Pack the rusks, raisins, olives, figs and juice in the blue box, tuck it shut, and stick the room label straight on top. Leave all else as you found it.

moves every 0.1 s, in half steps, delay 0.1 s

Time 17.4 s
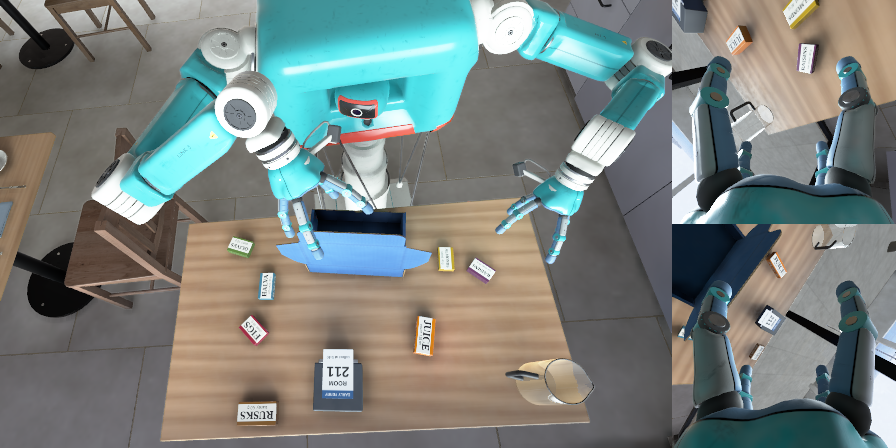C564 R489633314540582459490459409126t500427623i572500623m500572623r428500623e404627330 L588681327466582454477541589126t500573623i573500623m500427623r427500623e648654405

B492503573
B491505578
L503498501 B490507583
R501498502 B490509586
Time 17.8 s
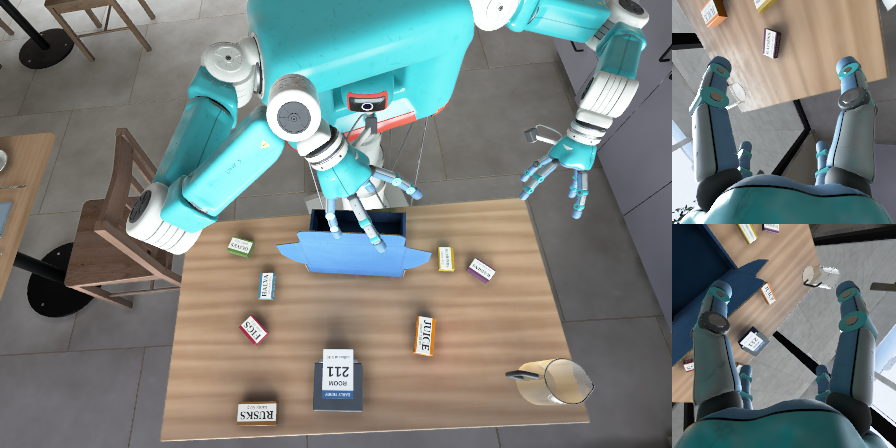C564 R509633317548582468509459409126t500427623i572500623m500572623r428500623e422627315 L603681350476582448460541582126t500573623i573500623m500427623r427500623e646654438

B491511589
B491513590
B491515588
B492517586
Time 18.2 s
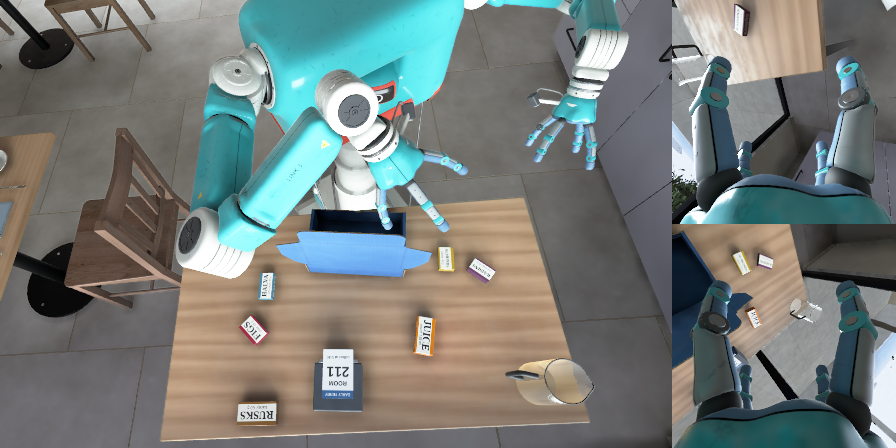C564 R528633324554582479528459413126t500427623i572500623m500572623r428500623e444627304 L613681376487582444443541572126t500573623i573500623m500427623r427500623e636654472

B494519585
B496520576
B497522564
B498524550
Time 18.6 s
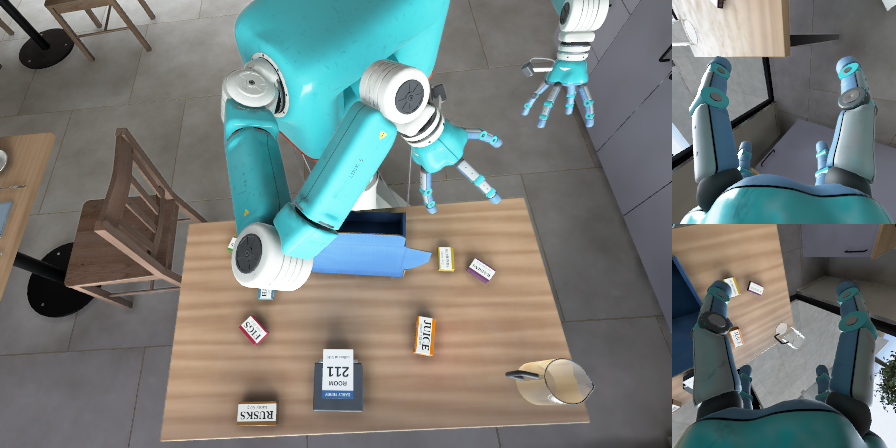C564 R545633333557582490545459420126t500427623i572500623m500572623r428500623e467627297 L618681401499582442430541559126t500573623i573500623m500427623r427500623e621654500

L501498497 B498525536
B499527524
B500528515
R496496502
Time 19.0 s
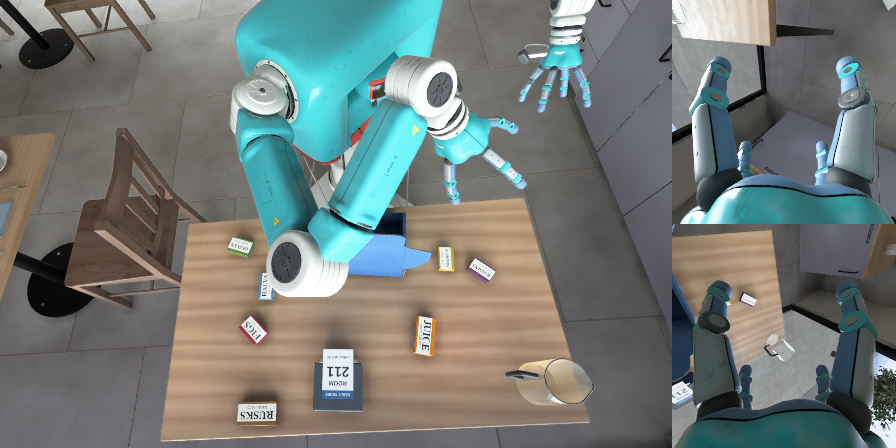C564 R553633338557582496552459425126t500427623i572500623m500572623r428500623e480627294 L619681412505582443425541552126t500573623i573500623m500427623r427500623e611654513

hold
L497496499
hold
hold
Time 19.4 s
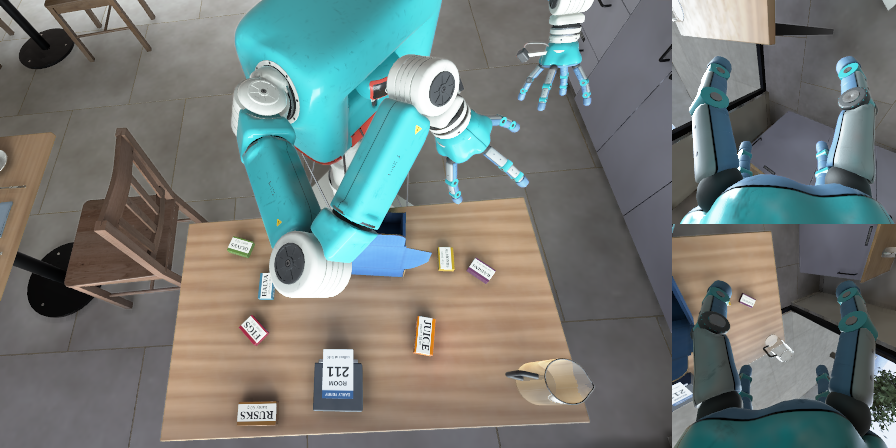C564 R553633338557582496552459425126t500427623i572500623m500572623r428500623e482627294 L619681412505582443425541552126t500573623i573500623m500427623r427500623e610654514

hold
R476498486t500502500i499500500m500499500r501500500 B500500500
R449500470501498502500t500510500i490500500m500490500r510500500
R425506454500498504500t500512500i488500500m500488500r512500500
